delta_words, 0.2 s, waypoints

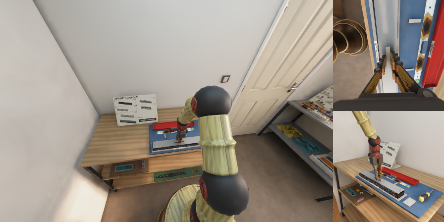R 110 821 532, -1 100 9, -14 -9 99, 13. Camera 901, 0 67 74, 100 0 0

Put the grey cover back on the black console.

R down 2 tipaway 0 close 13
